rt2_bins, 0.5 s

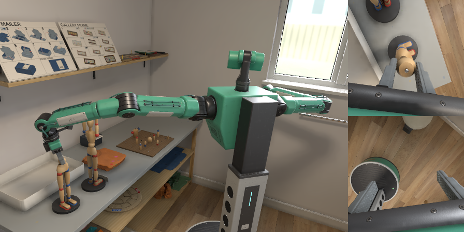R 420 -458 279, 0 0 -100, 0 -100 0, 110. L 54 930 265, 5 -24 -97, -97 -25 1, 33. Base. Camera -1159 783 927, 89 -30 -34, -30 -95 6

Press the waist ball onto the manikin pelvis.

0 128 129 128 128 128 128 0 128 130 136 128 128 128 201 128 128 128
